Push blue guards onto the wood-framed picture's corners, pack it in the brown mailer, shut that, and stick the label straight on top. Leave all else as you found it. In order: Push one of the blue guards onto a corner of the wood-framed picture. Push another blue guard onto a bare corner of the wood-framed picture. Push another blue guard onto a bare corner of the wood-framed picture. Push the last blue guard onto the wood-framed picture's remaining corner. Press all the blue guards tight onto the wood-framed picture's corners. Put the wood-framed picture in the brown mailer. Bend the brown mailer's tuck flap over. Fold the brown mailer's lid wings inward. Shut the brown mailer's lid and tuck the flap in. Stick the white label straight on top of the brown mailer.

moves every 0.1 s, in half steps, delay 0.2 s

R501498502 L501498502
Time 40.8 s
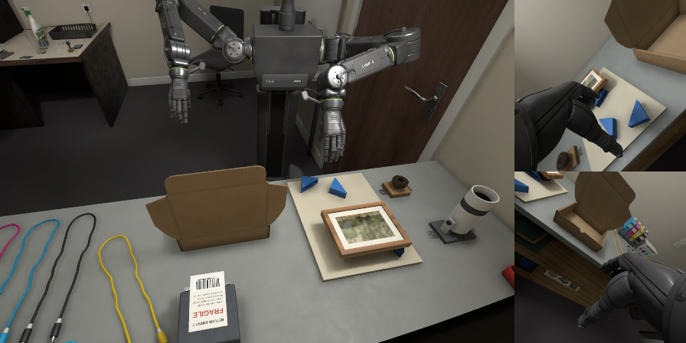C543 R433622455500600500502500400081t513490603i518589604m503590605r489590602l476588586e415546544 L547625407500600500498500600081t513510603i518411604m503410605r489410602l476412586e613569467

hold
Li501500500r500509501l500502501
Lm501500500r500536496l502520506
L503500503i502500500m502500500r502554473l505545497
Lr502545457l506552474
Lr502522461l504534460
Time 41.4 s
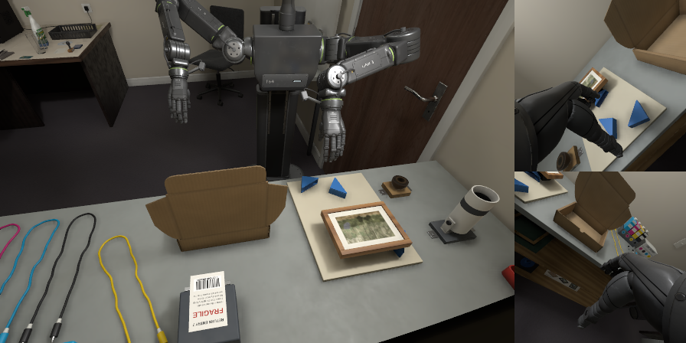C543 R433622455500600500502500400081t513490603i518589604m503590605r489590602l476588586e415546544 L547625407500600500498500600081t513510603i519411604m504410605r489433602l477423590e613569467

hold
Ll500501487
Lr500500498l501500498
Lr500499497l500500498
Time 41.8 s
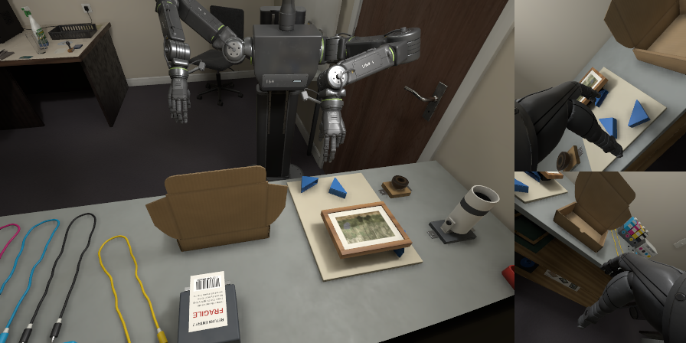C543 R433622455500600500502500400081t513490603i518589604m503590605r489590602l476588586e415546544 L547625407500600500498500600081t513511603i520411604m505410605r491467559l482467553e613569467

Ri501500500r500491501l500498501
Rm501500500r500464495l502480506
Ri502500500m502500500r502446473l505455497
Rr502456456l506448474
Rr502478462l504466460
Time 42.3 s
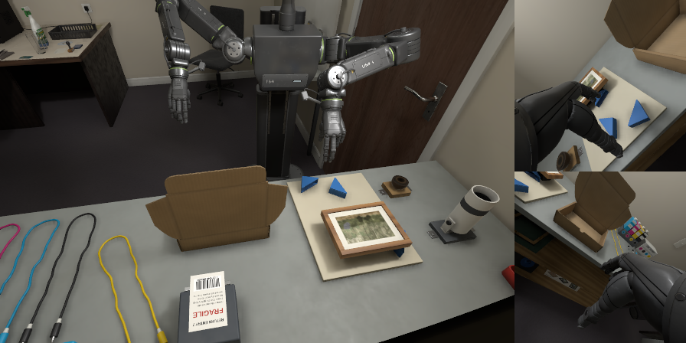C543 R433622455500600500502500400081t513490603i519589604m504590605r489555597l478567591e415546544 L547625407500600500498500600081t513511603i520411604m505410605r491466556l482467551e613569467

hold
Rr500500495l500500487
Rr500500498l501500498
R503496503r500501496l500500498 L501496502
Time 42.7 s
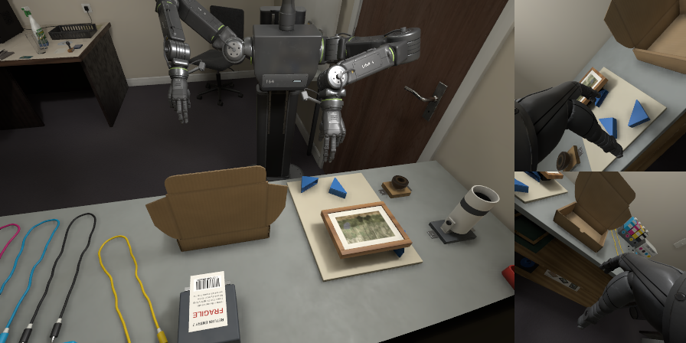C543 R433622455500600500502500400081t513489603i520589604m505590605r491533559l482533553e415546544 L547625407500600500498500600081t513511603i520411604m505410605r491466556l482467551e613569467

R503488503r500500498l500500498e499490498 L501488502e499490498
R502476504r500500498e499478498 L501476502e500478500
R501464502r500500499l500500499e498462496 L503462501e500464500
R501452502e499454498 L503452503e500454500
R501442502e500450500 L503442503e500448500
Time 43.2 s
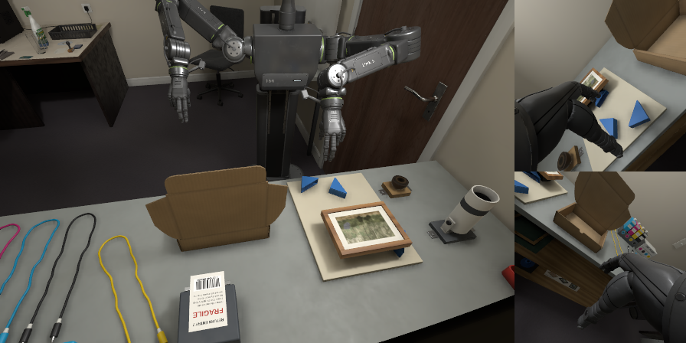C543 R433619455500600500502500400081t513489603i520589604m505590605r491533556l482533551e415543545 L547623407500600500498500600081t513511603i520411604m505410605r491466556l482467551e613566467

R502434504e500450504 L502436504e500446500
R502438504e501448502 L501438502e500446500
R503442503e499448498 L501444502e500448500
R503446501e498448496 L503448501e499448498
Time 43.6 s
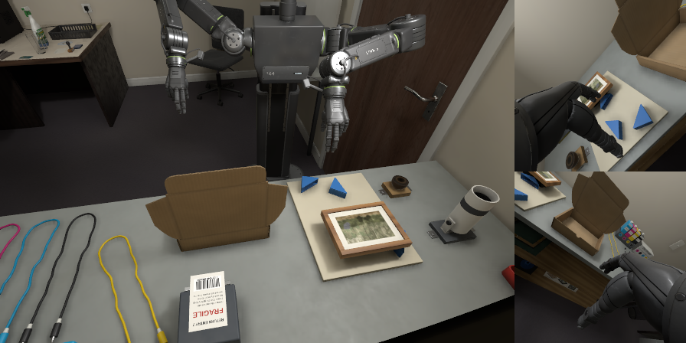C543 R433609455500600500502500400081t513489603i520589604m505590605r491533556l482533550e415534545 L547613407500600500498500600081t513511603i520411604m505410605r491466556l482467551e613557467

R503446501e498448496 L503448501e500448500
R501446502e499448498 L503446501e500448500
R501448502e499448498 L502446504e500450500
R502446504e499450498 L502446504e500450500
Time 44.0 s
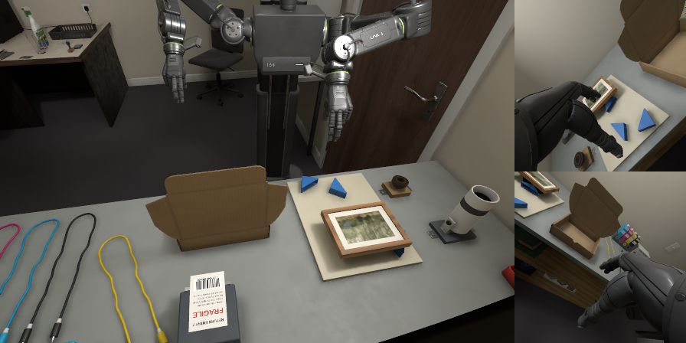C543 R433600455500600500502500400081t513489603i520589604m505590605r491533556l482533550e415525545 L547604407500600500498500600081t513511603i520411604m505410605r491466556l482467551e613548467

R502448504e498448496 L502448504e499450498
R503446503e498446496 L501448502e499448498
R503444501e498446496 L501444502e499446498
R503444501e499446498 L503444501e498446501
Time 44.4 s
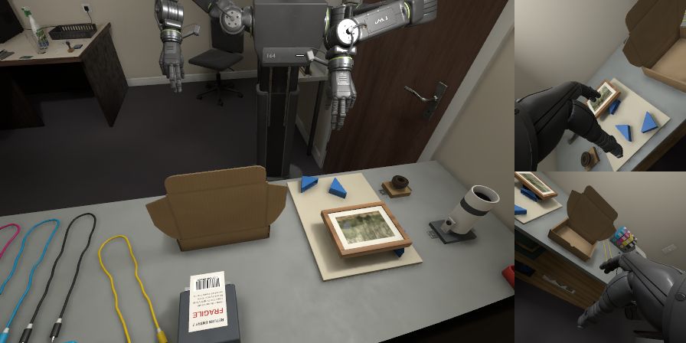C543 R433591455500600500502500400081t513489603i520589604m505590605r491533556l482533550e415516545 L547594407500600500498500600081t513511603i520411604m505410605r491466556l482467551e613539467

R501448502e498448496 L503448503e500448500
R502446504e499448498 L503446503e500448500
R502446504e499448498 L502446504e499448498
R502446504e499448498 L501448502e499450498
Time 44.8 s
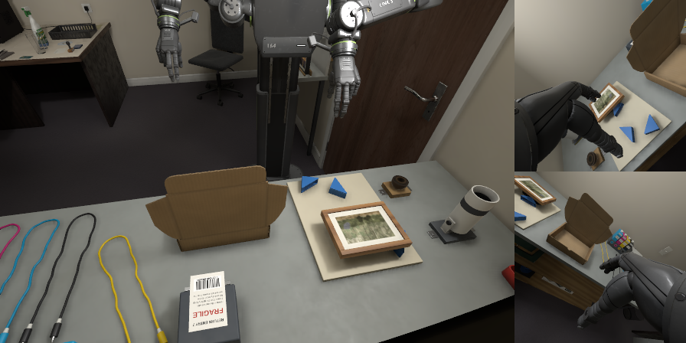C543 R433582455500600500502500400081t513489603i520589604m505590605r491533556l482533550e415507545 L547585407500600500498500600081t513511603i520411604m505410605r491466556l482467551e613529468

R502446504e498448496 L501448502e499448498
R501448502e499446494 L503450501e499448498
R503454501e499446492 L503454503e499450498
R503466501e498454490 L503466503e499460498
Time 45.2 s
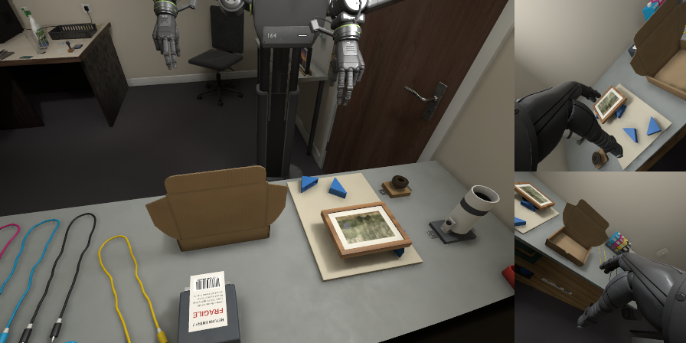C543 R433572455500600500502500400081t513489603i520589604m505590605r491533556l482533550e415498545 L547576407500600500498500600081t513511603i520411604m505410605r491466556l482467551e613520467

R503478503e499472492 L502478504
R502490504
hold
hold
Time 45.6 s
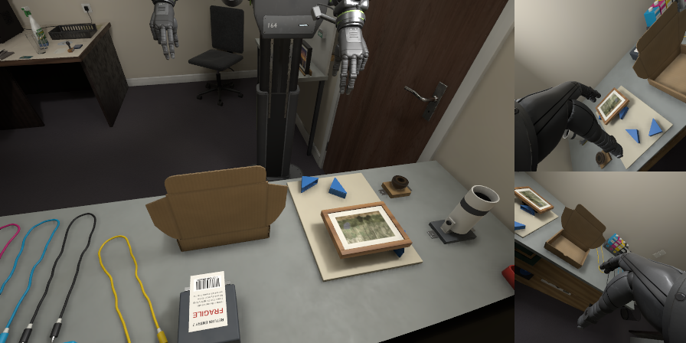C543 R433567455500600500502500400081t513489603i520589604m505590605r491533556l482533550e415492544 L547571407500600500498500600081t513511603i520411604m505410605r491466556l482467551e613515467

hold
B503500502
B511500506
B523501512
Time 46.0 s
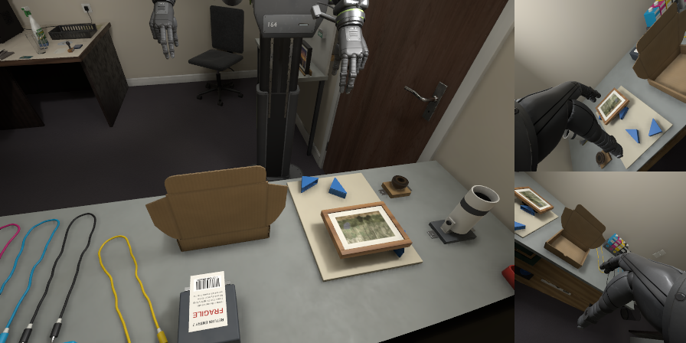C543 R433567455501600500502500400081t513489603i520589604m505590605r491533556l482533550e415492544 L547570407500600500498500600081t513511603i520411604m505410605r491466556l482467551e613515467

B534501519
B543502524
B549502526
B551502527
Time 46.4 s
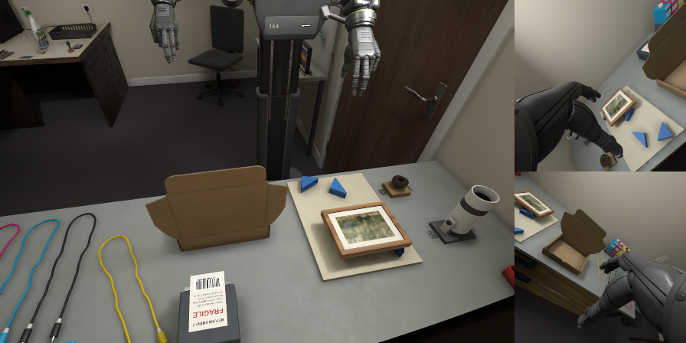C543 R438567438501600500507499400081t513489603i520589604m505590605r491533556l482533550e416492525 L555570396500600500493500600081t513511603i520411604m505410605r491466556l482467551e618515459

B548502526
B542502524
B534501519
B524501513
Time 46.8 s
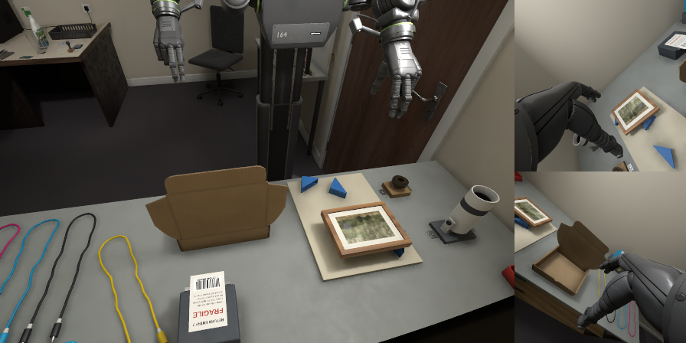C543 R449567410500600500514500401081t513489603i520589604m505590605r491533556l482533550e420492498 L568571377500600501485499599081t513511603i520411604m505410605r491466556l482467551e626515446

B511500506
hold
hold
hold
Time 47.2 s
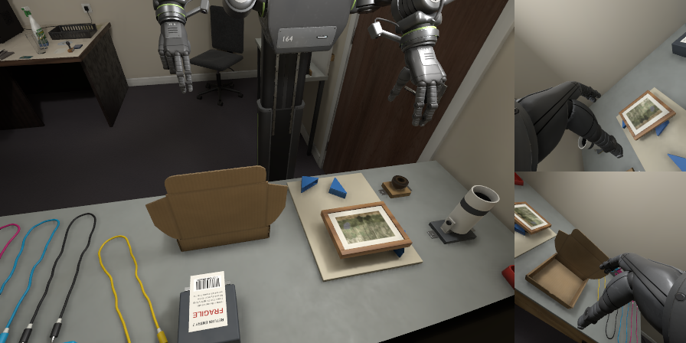C543 R453567402500600500517500401081t513489603i520589604m505590605r491533556l482533550e422492489 L573571372500600501483499599081t513511603i520411604m505410605r491466556l482467551e629514442

hold
hold
hold
hold
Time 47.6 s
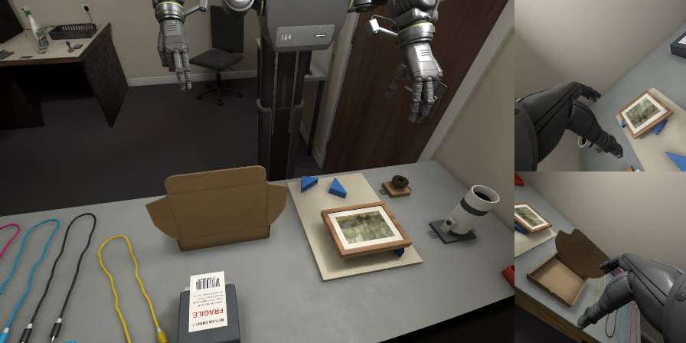C543 R452567403500600500517500401081t513489603i520589604m505590605r491533556l482533550e421492489 L572570373500600500483500599081t513511603i520411604m505410605r491466556l482467551e628515442

hold
hold
hold
hold
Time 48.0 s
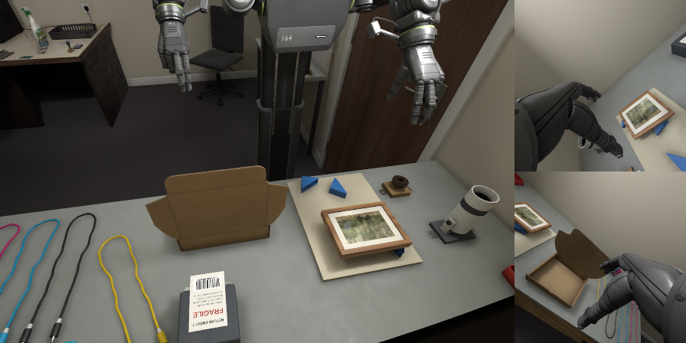C543 R452567403501600500517500401081t513489603i520589604m505590605r491533556l482533550e421492489 L572570373500600500483500599081t513511603i520411604m505410605r491466556l482467551e629515442

hold
hold
R502502504501502497500
R500508504502508490500e486518497
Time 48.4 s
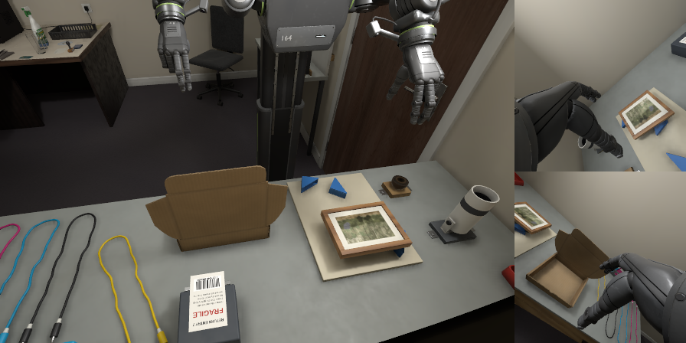C543 R452567403500600500517500401081t513489603i520589604m505590605r491533556l482533550e421492489 L572571372500600500483500599081t513511603i520411604m505410605r491466556l482467551e629515442

R502520504504514483500e472538497
R503532503507520475500e460558493
R511546500512524467500e452576486
R521560498517528458500e448594477
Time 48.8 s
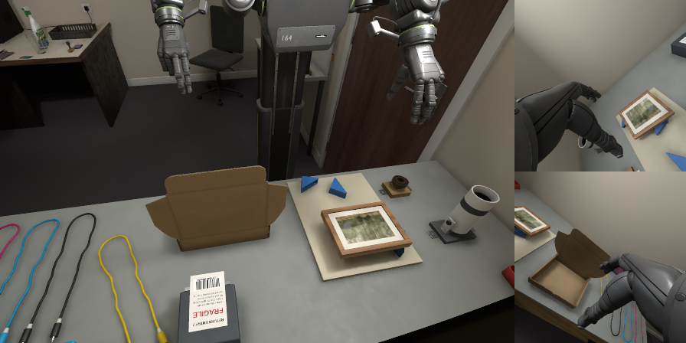C543 R453570403509600502510501400081t513489603i520589604m505590605r491533556l482533550e418497489 L573570373500600500483500599081t513511603i520411604m505410605r491466556l482467551e629515442

R539574494523528453500e445614465
R560584493529528450500e452628449
R586590491535526450500e464640426
R614592492539524455500e476644410
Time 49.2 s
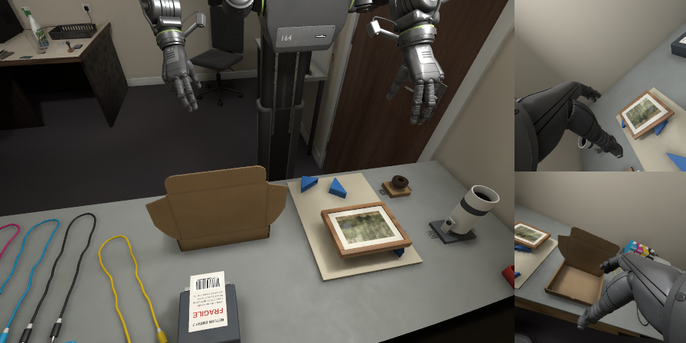C543 R459582402537592511495513401081t513489603i520589604m505590605r491533556l482533550e409515483 L572570373500600500483500599081t513511603i520411604m505410605r491466556l482467551e629515442

R641590493543518459500e496640386
R664584496547510468500e520634365
R679576505548504479500e546616349
R685566515544498492500e573592337
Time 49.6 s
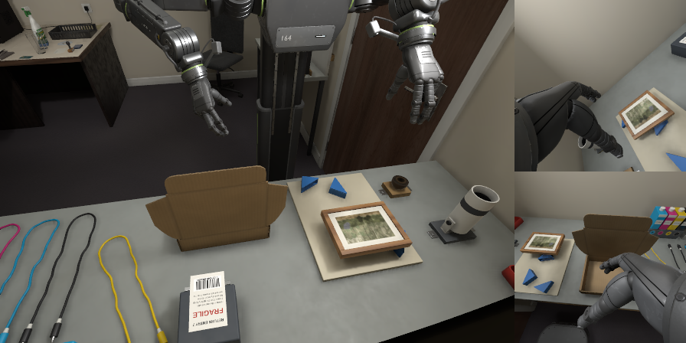C543 R482598401561575527491540409081t513489603i520589604m505590605r491533556l482533550e407539465 L572570373500600500483500599081t513511603i520411604m505410605r491466556l482467551e629515442

R683556525538494507500e595562332
R671550532531492521500e615534334
R653544536519492533500e632504342
R628540534508492543500e644482359
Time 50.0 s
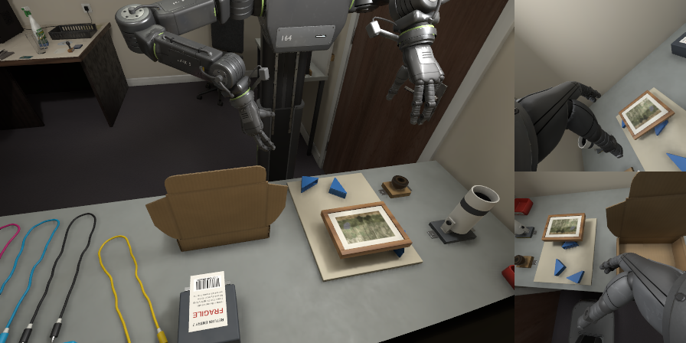C543 R513608405559566546492562422081t513489603i520589604m505590605r491533556l482533550e422553437 L572571373500600500483500599081t513511603i520411604m505410605r491466556l482467551e629515442

R601534526495494548500e648458379
R574528516483496551500e653444401
R551522502471500550500e647432423
R533514490463502546500e637430443
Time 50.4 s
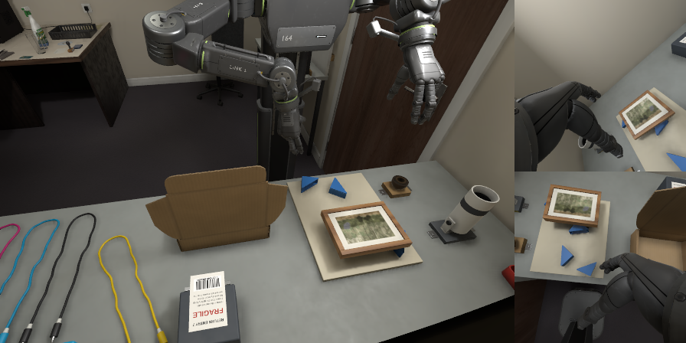C543 R531616409538579549479559422081t513489603i520589604m505590605r491533556l482533550e447547415 L573571373500600500483500599081t513511603i520411604m505410605r491466556l482467551e629514442

R517508479461502541500e626430463
R508500473461502536500e612436477
R502494471464502529500e588444488
R501490471468502522500e572456495
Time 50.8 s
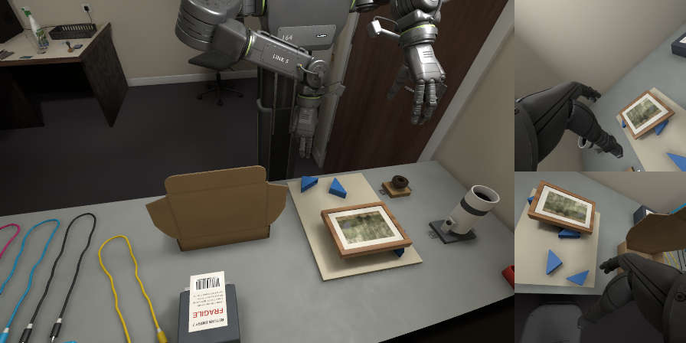C543 R535618406516594529466533412081t513489603i520589604m505590605r491533556l482533550e469535408 L573571373500600500483500599081t513511603i520411604m505410605r491466556l482467551e629514442

R499490478476502515500e552468499
Re533482501
R498496496493500503500
hold
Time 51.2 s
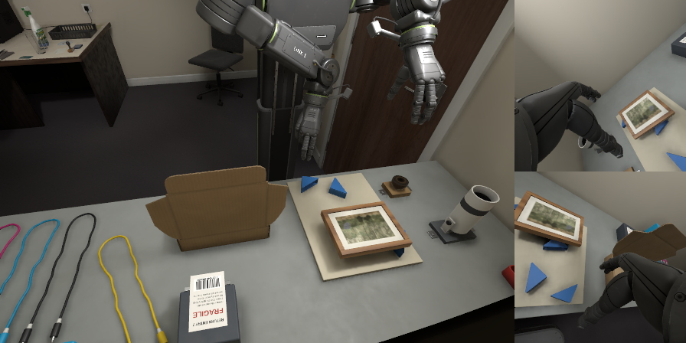C543 R535617401506599514462515409081t513489603i520589604m505590605r491533556l482533550e479529407 L573571373500600500483500599081t513511603i520411604m505410605r491466556l482467551e629515442

hold
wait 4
R498498505
hold
hold
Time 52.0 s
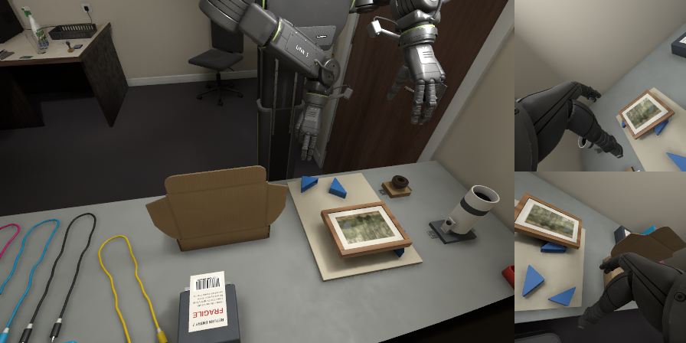C543 R535617400505599513462514408081t513489603i520589604m505590605r491533556l482533550e480528407 L573571373500600500483500599081t513511603i520411604m505410605r491466556l482467551e629515442

hold
R499526503t500501500i500497501m500499500e522504499
R499556503t500506501i500491501m500493500e531518497
R499586503t500511501i500487501m500488500e540544496
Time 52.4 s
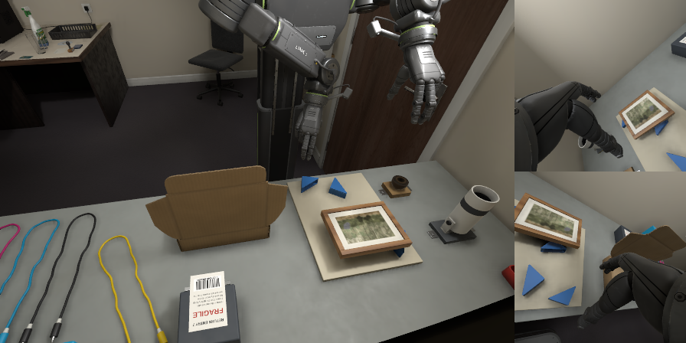C543 R534618401505599513462514408081t513490603i520589604m505589605r491533556l482533550e480528407 L573571373500600500483500599081t513511603i520411604m505410605r491466556l482467551e629515442

R501598502t500508501i500495500m500488500e519576494
R499594503t500506500i500496500m500495500e503590497
R496582502500502500500t500503500i500499500
R496560502t500515500i500492500m500494499r500501498l500500499
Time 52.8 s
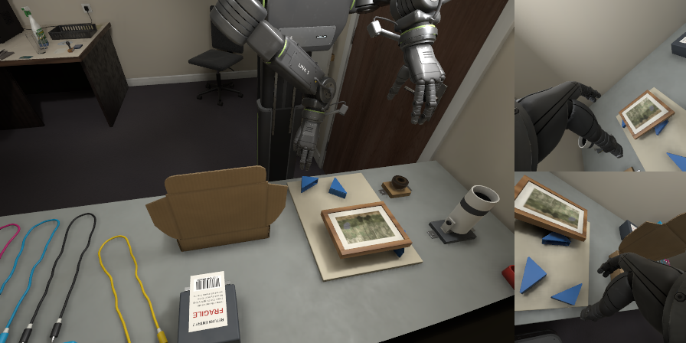C543 R535634401505599513462514409066t513499605i520578605m505577605r491533556l482533550e485539406 L573571373500600500483500599081t513511603i520411604m505410605r491466556l482467551e629515442

R499538503t500503500i500499500m500499500r500501500l501500500e497544503
R500518504t500514500i500494500m500493500r500500499l500500499
R499506503t500495500i500503500m500502501r500500501l501500500
R498502501
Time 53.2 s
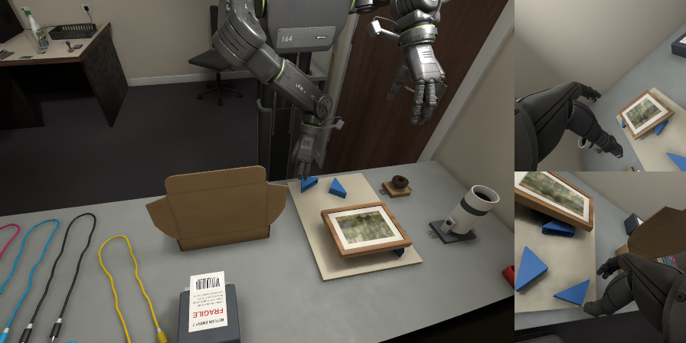C543 R535642401505599513461514409054t513508605i520574606m505575605r492534555l482533550e484547407 L573570373500600500483500599081t513511603i520411604m505410605r491466556l482467551e629514442

Rm500503500l500500501
hold
R499500503
R500510500500498500500t500499500
R501522497
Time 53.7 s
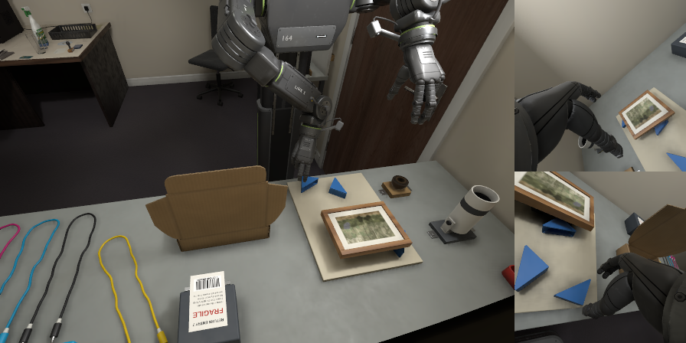C543 R534642401505599513461514409060t513504605i520576606m505576605r492534555l482533550e484548407 L573571373500600500483500599081t513511603i520411604m505410605r491466556l482467551e629514442

R503538497e502536506
R501548497e493554509
R500552500e494558511
R500550500499500498500e493558514
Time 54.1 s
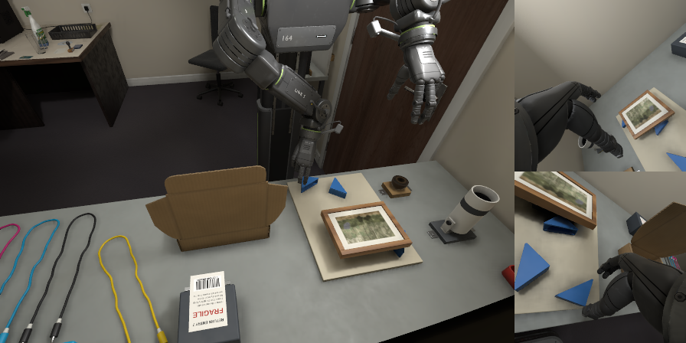C543 R535647400505599513462514409061t513503605i520576606m505576605r492534555l482533550e485553408 L573571373500600500483500599081t513511603i520411604m505410605r491466556l482467551e629514442

R499540503e492548512
R499530503e490538511
hold
hold
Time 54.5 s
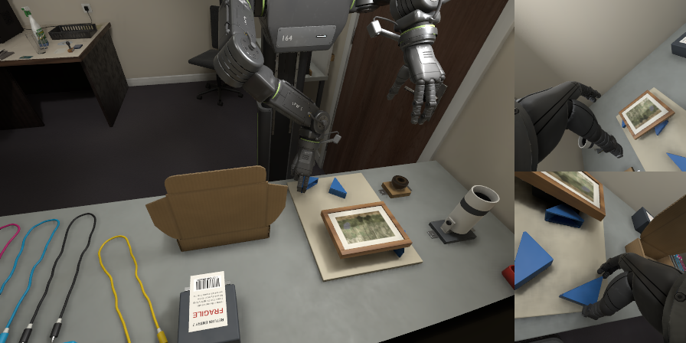C543 R535655400505599513462514408061t513503605i520576606m505576605r492534555l482533550e483562410 L573571373500600500483500599081t513511603i520411604m505410605r491466556l482467551e629515442

hold
Rt500502500i500498500m500497500
Rt500507500i500493500m500492500
Rt500511500i500489500m500488500
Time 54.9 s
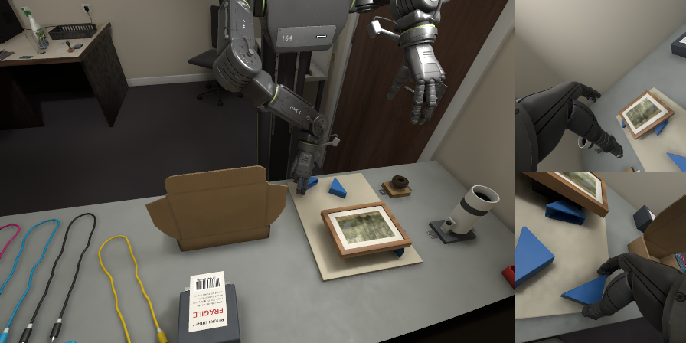C543 R535657400506599513462514408060t513503605i520576606m505575605r492534555l482533550e483563410 L573571373500600500483500599081t513511603i520411604m505410605r491466556l482467551e629514442

Rt500511500i500489500m500488500
Rt500510500i500489500m500488500
Rt500499500i500499500m500497500
Rt500504499i499499499m500501499r500500499l500500499
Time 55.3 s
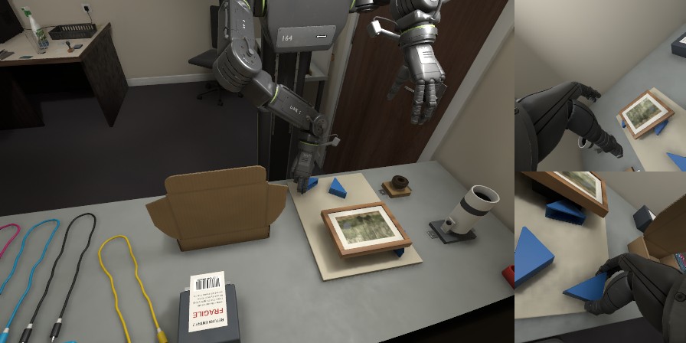C543 R535657400506599513462514408041t513511605i520565606m505563606r492534555l482533550e483563410 L573571373500600500483500599081t513511603i520411604m505410605r491466556l482467551e629514442

Rt501510498i499498499m500500498r500500497l501500498
Rt501513498i499496499
Rt501510499m500496499l501500498
Rt500510499i499493500m500493499r500500498l501500498
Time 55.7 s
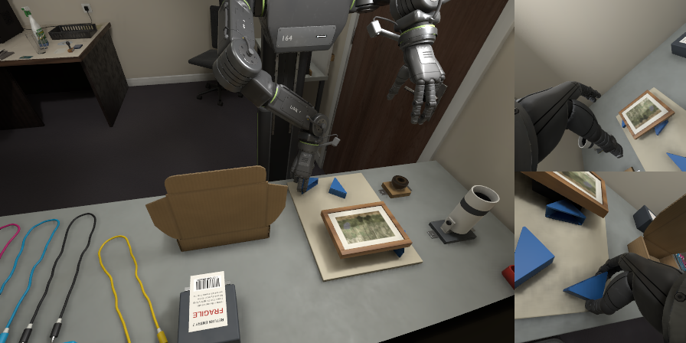C543 R535657400506599513462514408038t513514604i520564605m505564605r492534553l482533549e483563410 L573571373500600500483500599081t513511603i520411604m505410605r491466556l482467551e629514442

Rt500510499m501492499r500500498
Rt500511498i499493499r500500498l500500498
Rt500512498i499493499r500500498l500500498
hold
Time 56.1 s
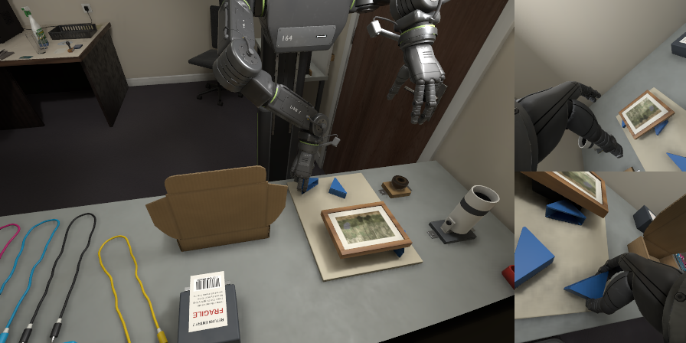C543 R535657400506599513462514408035t513514604i520563605m505561605r492534551l483533547e483563410 L573571373500600500483500599081t513511603i520411604m505410605r491466556l482467551e629514442

Rr500500498l500500498
R499498503 L499500503i500502501
R499482503 L498512496499504503500t500498501i500501501m500502500
R500460500r500501499l500501499 L496532491501508506500i500505501m500503500
R500430496501498502500 L494564476502516514500t500496501i500505501m500505500
